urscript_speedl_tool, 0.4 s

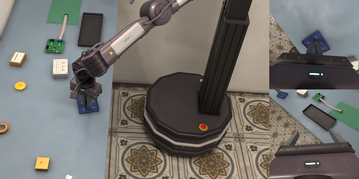R 11 1055 1610, -51 66 -56, -72 4 70, 110. L -107 1158 1019, 3 100 6, -90 0 44, 7. Camera 1187, 5 72 69, 100 -7 0

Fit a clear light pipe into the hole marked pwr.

speedl(in_tool([0.000, 0.000, 0.000, 0.00, 0.00, 0.00]), a=5) # right
rq_move(0) # right
speedl(in_tool([0.004, 0.004, 0.021, 0.00, 0.00, 0.00]), a=5) # left
rq_move(235) # left
